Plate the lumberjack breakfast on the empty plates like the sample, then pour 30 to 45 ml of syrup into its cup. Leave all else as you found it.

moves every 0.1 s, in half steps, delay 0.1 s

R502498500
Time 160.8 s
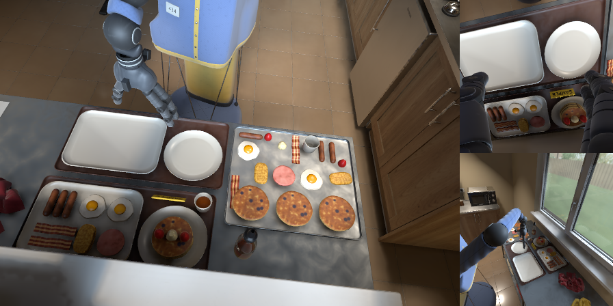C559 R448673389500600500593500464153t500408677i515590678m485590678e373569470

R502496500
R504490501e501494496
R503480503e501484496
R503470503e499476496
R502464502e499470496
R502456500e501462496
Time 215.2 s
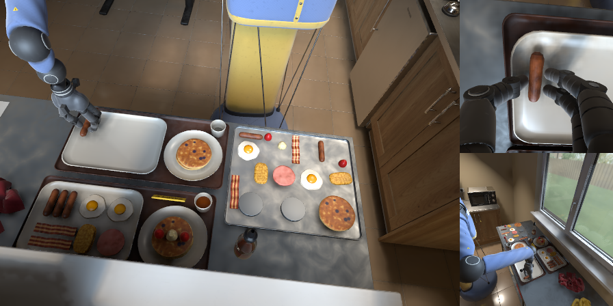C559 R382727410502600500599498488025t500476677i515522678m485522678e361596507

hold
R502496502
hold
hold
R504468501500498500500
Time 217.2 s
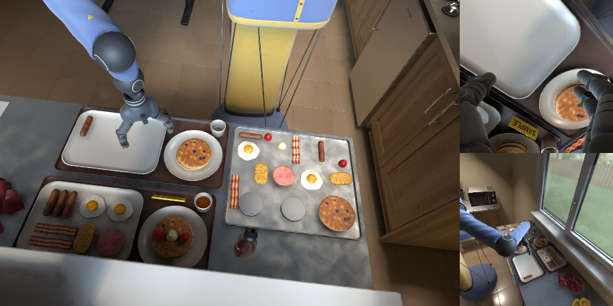C559 R446709388501600501586499551133t500422676i515576678m485577678e371591460

R609496463498466500500
R607498465500466500500
R609496463500466498500
R609496463500464498500
R609498465498464500500
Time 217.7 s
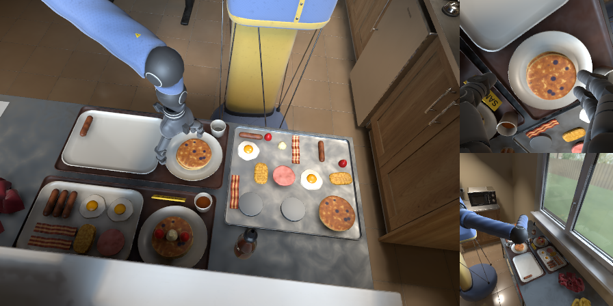C559 R475709377501600501566498576132t500422676i515576678m485577678e385592432

R609498465498464500500
R607496465500466500500
R607496465500466500500
R609498463500464498500
R609498463498464498500
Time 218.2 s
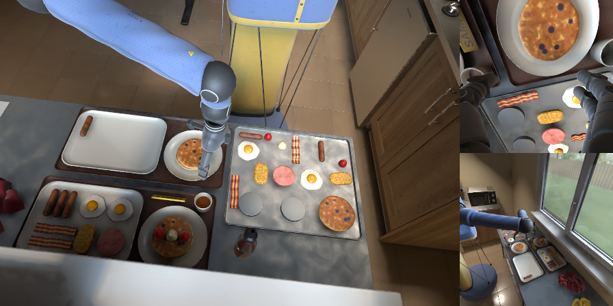C559 R503709368500600502538498593132t500422676i515576678m485577678e406593408

R607496465498466500500
R606496467498466500500
R607498465498466500500
R607498463498466500500
R607496465500466500500
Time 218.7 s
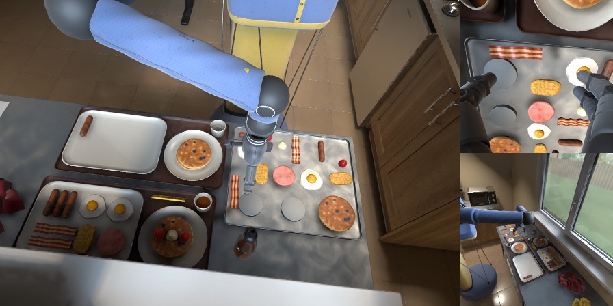C559 R531709358500600502506499600132t500422676i515576678m485577678e431594390

R609496465500468500500
R609498463498468500500
R609498463498468500500
R609496465498468498500
R607496465498470498500
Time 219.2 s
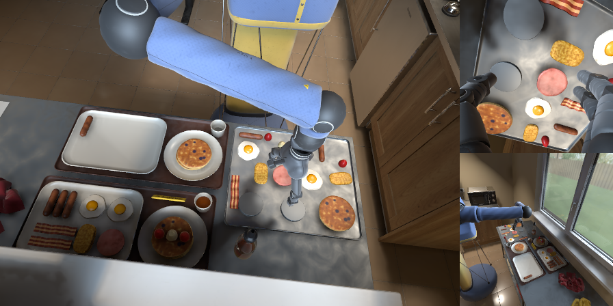C559 R559709348499600502476498597132t500422676i515576678m485577678e458595378

R607498465498472500500
R607498465498472500500
R609498463498472500500
R607500463498474500500
R606502467498476500500
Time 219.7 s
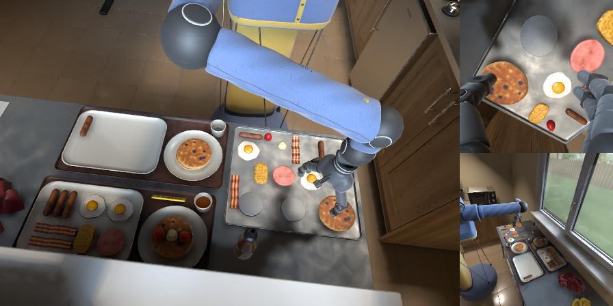C559 R587709338499600502452498588132t500422676i515576678m485577678e487594371

R597504469498478500500e641394504
R580508475496482499500
R559506477496486499500
R533504489498492498500
hold
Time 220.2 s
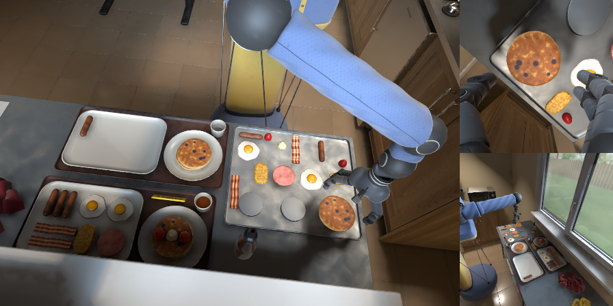C559 R608711331498600501438498579132t500422676i515576678m485577678e517582372

hold
hold
hold
hold
hold
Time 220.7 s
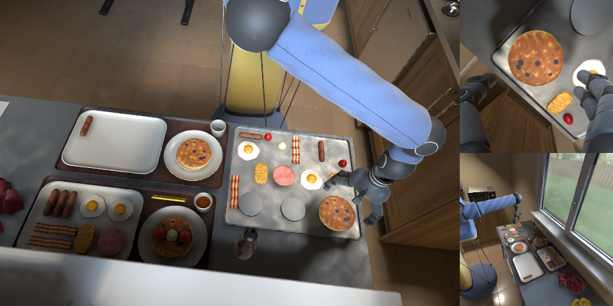C559 R608712331499600501438499578132t500422676i515576678m485577678e517582372

R502500502
hold
hold
hold
R491520494
R481546485
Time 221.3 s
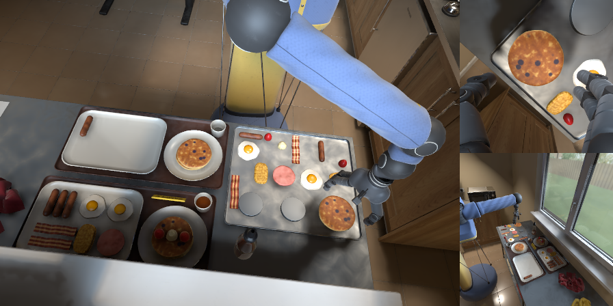C559 R608712331500600501438499578132t500422676i515576678m485577678e517582372

R481564485
R488564491
R495552497
R498536500
R502516502
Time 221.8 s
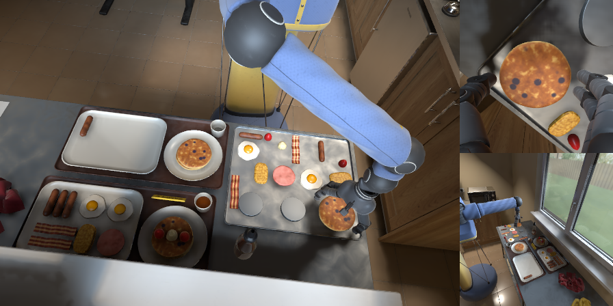C559 R604727327499600502438498578132t500422676i515576678m485577678e518592371

hold
hold
Rt500504500i500495500m500497500
Rt500505500m500496500
Rm500496500
Rt500499500m500499500
